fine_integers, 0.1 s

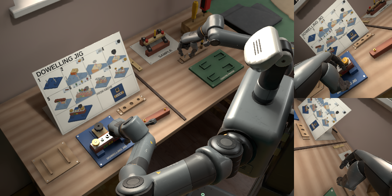R 441 -399 126, 0 0 -100, 100 6 0, 14, tips 17 25 123, 25 67 125, 6 44 75, -13 40 67. L 488 135 84, 1 0 -100, -92 39 -1, 19, tips 17 -20 123, 26 -69 124, 6 -43 75, -13 -40 67. Base. Camera 56 770 1226, 29 -58 -76, -89 -46 1
44138,-39851,12592,21571,22801,13,1366,1675,2545,12318,2534,6710,12477,560,4413,7451,-1309,4010,6654,48812,13525,8435,-17371,26121,-58,1944,1687,-2030,12321,2554,-6912,12434,560,-4337,7485,-1310,-4021,6676,0,0,0

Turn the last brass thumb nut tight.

44233,-39980,12473,21587,22810,12,1358,1697,2474,12314,2564,6667,12479,560,4389,7410,-1330,4006,6607,51597,13308,8971,-17351,26137,-26,2033,1693,-2042,12322,2565,-7131,12450,560,-4344,7417,-1312,-4020,6685,4,0,5
